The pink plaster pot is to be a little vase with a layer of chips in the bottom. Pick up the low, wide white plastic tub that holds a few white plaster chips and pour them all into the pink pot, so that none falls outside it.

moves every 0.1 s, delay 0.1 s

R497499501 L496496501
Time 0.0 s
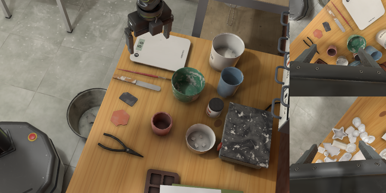C561 R422678245500600500587500548110e356627279 L503687400500600500587500549110e457579423

L497496501
L501496500499500499500
L506496499498500497500
L511496497497501495500
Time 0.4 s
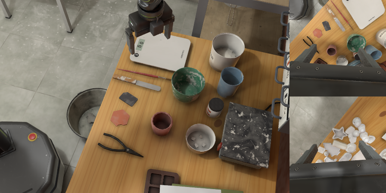C561 R422678245500600500587500548110e356626279 L505687399501600499587499549110e457580424

L516497495496501494500
L520498493495501493500
L523499491495501491500
L525500488494500491500
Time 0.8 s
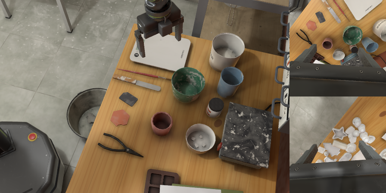C561 R422678245500600500587500548110e356626279 L514687396512599492588493547110e455588428

L526503484494500491500
L526507481494500491500
L524510476494500492500
L522512471494499493500
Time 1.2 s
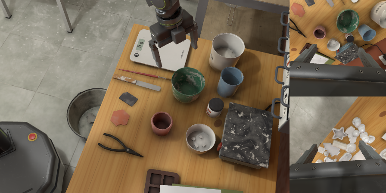C561 R422678245500600500587500548110e356626279 L528691385525595482586487549110e454606428

L519513467494499494500
L516514462495500494500
L512514459496500495500
L509513456496501497500
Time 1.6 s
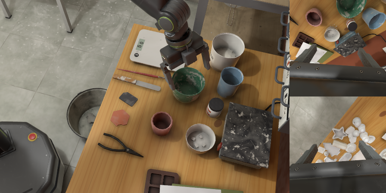C561 R422678245500600500587500548110e356626279 L535697370531592476585485550110e455625418

L505511456496501498500
L503508459497501498500
L501506464498501498500
L499504470498501499500
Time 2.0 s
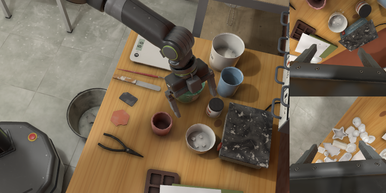C561 R422678245500600500587500548110e356627280 L537702352532590471586485549110e457635404

L498501477
L499499487500501500500
L498499495
hold
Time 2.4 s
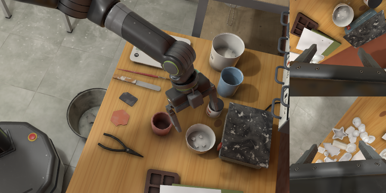C561 R422678245500600500587500548110e356627280 L537703345532590470587485548110e457638398

hold
L498498501499500499500
hold
R497501501 L498501501
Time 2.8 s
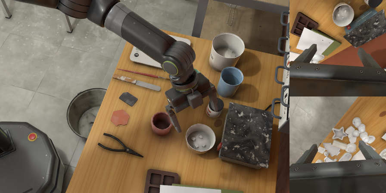C561 R422678245500600500587500548110e356627280 L537703345532590469586485548110e457638399

R497507501e502503498 L499506500e502509493
R496514501e501512498 L498513500e502517493
R497520501e501515498 L498519501e501521493
R498523501e502514498 L499523501e501523491
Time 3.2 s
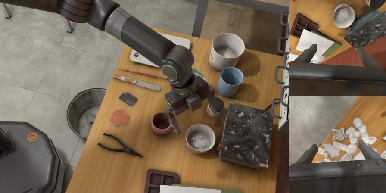C561 R422684245500600500587500548110e356632280 L537709345532590469587485548110e457644398

R497523502e502515498 L498524500e501524491
R497520502e502515498 L497520500e501522493
R497518501e502515498 L497517501e501521494
R497518501e502515498 L498517502e501521494
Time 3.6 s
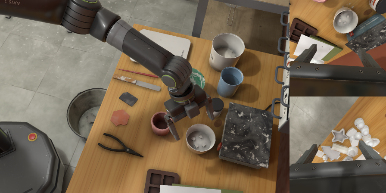C561 R422694245500600500587500548110e356641280 L537719345532590469586485548110e457653398

R497519501e502515498 L498518501e501521494
R497518501e502515498 L498518500e501521494
R497519501e502515498 L498519500e501521493
R497519501e502515498 L498518501e501521493
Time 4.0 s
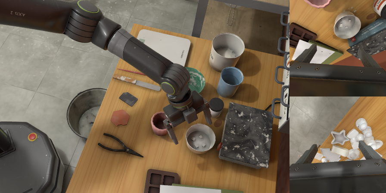C561 R422703245500600500587500548110e356650280 L537728345532590469586485548110e457662398

R497519502e502515498 L498518501e501521494
R497518502e502515498 L498518501e501521494
R497516501e502515498 L498516500e502520495
R497510501e502513498 L498510500e502516497
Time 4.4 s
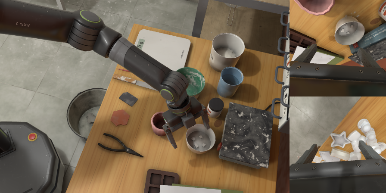C561 R422712245500600500587500548110e356659280 L537737345532590469586485548110e457671398

R497503501
hold
hold
hold
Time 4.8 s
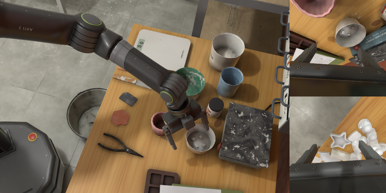C561 R422713245500600500587500548110e356661280 L537738345532590469586485548110e457673399

hold
L499505500500500500460
L499512499500500500460
L500520498500500500460
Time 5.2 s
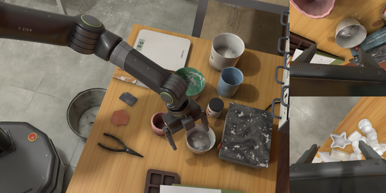C561 R422713245500600500587500548110e356661279 L537740345532590469587485548110e457674397

L501525498
L501524498500499500460
L500520498501499500460
L500515499501500499471
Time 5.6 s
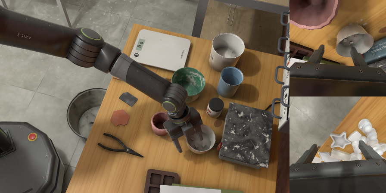C561 R422713245500600500587500548110e356661279 L539751344532590470586486548055e456678387

L499510499
hold
L498499501
hold
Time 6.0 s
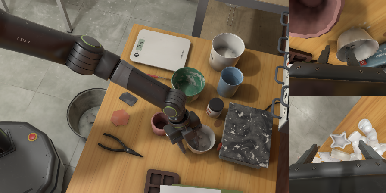C561 R422713245500600500587500548110e356661280 L539755343532590470586485548041e456679384

L497498500500500500460
hold
hold
L498498501
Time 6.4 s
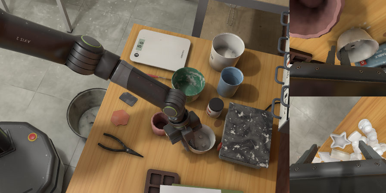C561 R422713245500600500587500548110e356661280 L539755343532590470586485548006e456679384

hold
hold
L498497501
L497490501
L497481500
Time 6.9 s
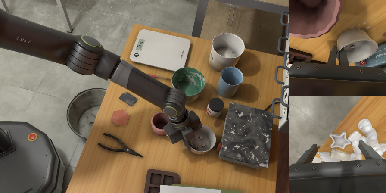C561 R422713245500600500587500548110e356661280 L539753343532590470586485548006e456679385

L498470501
L498463501
L498465500
L498472500
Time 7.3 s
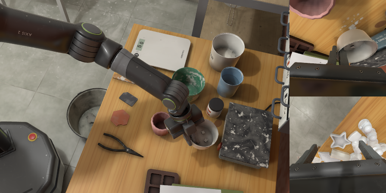C561 R422713245500600500587500548110e356661280 L539740343532590470586485548006e457674394

L498484500
hold
hold
hold
hold
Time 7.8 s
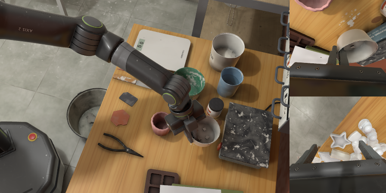C561 R422713245500600500587500548110e356661279 L539736343532590470586485548006e458672396

L498497501
L497497501
L497497501
hold
hold
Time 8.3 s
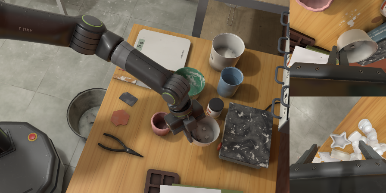C561 R422713245500600500587500548110e356661280 L538736343532590470586485548006e458672397

L497497502502502501500
L495495504506505503500
L492493508510508505500
L489492512513510505500
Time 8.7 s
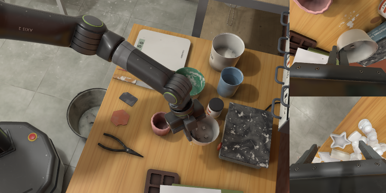C561 R422713245500600500587500548110e356661280 L536734346525594478591485538006e459671395

L486491515514511505500
L483492517514512505500
L482492519514512504500
L481493520515511503500
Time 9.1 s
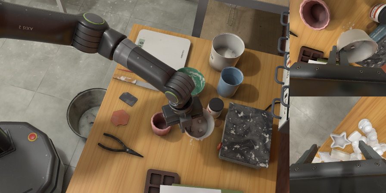C561 R422713245500600500587500548110e356661280 L531732352517598492597485520006e460669397

L480494521515511503500
L480495522515511503500
L481495522515511502500
L481496523515511501500
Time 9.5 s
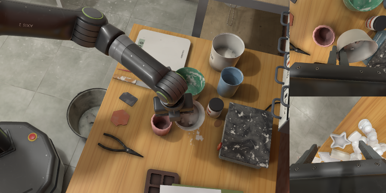C561 R422713245500600500587500548110e356661280 L523730361514598513599486500006e458668402

L481497522515512501500
L482498520515512500500
L484498518515511499500
L486499517515511499500
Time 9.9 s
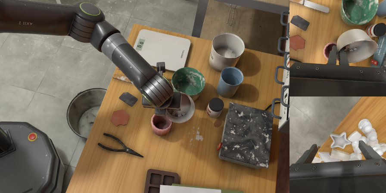C561 R422713245500600500587500548110e356661279 L516729370518593532597488479006e455670406

L487500515514511498500
L488500514515511497500
L491500511515511496500
L493500508514511496500
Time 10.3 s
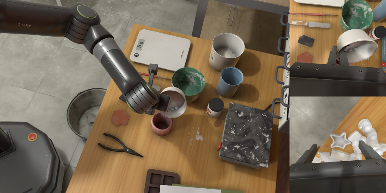C561 R422713245500600500587500548110e356661279 L511730377530581550591492459006e451676408

L495500506513510496500
L496500504511508496500
L497500502508506496500
L498500501506504497500
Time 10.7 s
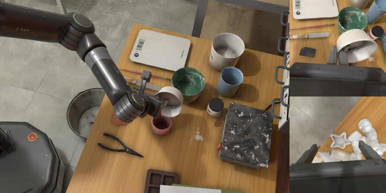C561 R422713245500600500587500548110e356661279 L510730378540572557585494448006e446683407

hold
L499499500501501500500
hold
hold
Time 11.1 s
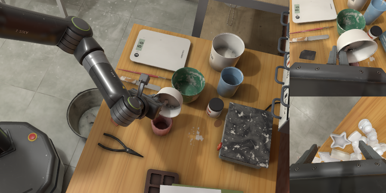C561 R422713245500600500587500548110e356661279 L510730378541570558584495446006e445684406

L499499500503502498500
L500500499506504496500
L500501498510505494500
L500501496514506492500
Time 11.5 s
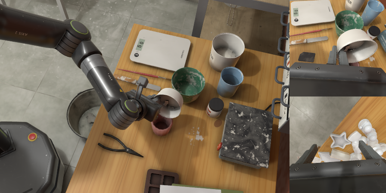C561 R422713245500600500587500548110e356661279 L510731377548563562581496442006e442689403

L499500496515506492500
L498498496513504492500
L497497497511502493500
L497498497509501494500
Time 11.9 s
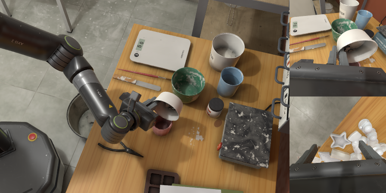C561 R422713245500600500587500548110e356661279 L510731375557544569577499436006e436697396

L497498497508501495500
L497498498507500496500
L497498498506500496500
L497498498506500496500
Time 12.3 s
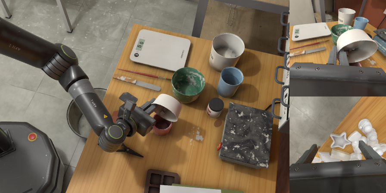C561 R422713245500600500587500548110e356661280 L509731374560532573577501436006e432700392

L497498498507500496500
L497498498507500496500
L497498497506500496500
L497498497506500496500
